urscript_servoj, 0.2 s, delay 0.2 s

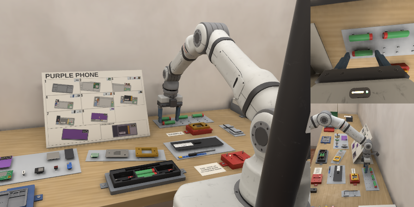R joints 3 60 66 0 54 -4, 748 -37 831, 1 1 -100, 1 -100 -1, 78. Torso joints 502. Camera -317 445 1299, 89 -34 -32, -34 -94 5
servoj([0.0557, 1.0459, 1.1486, 0.0078, 0.9419, -0.0726])
rq_move(75)
set_torso([0.502])

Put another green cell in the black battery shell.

servoj([0.0558, 1.0468, 1.1510, 0.0078, 0.9394, -0.0728])
rq_move(121)
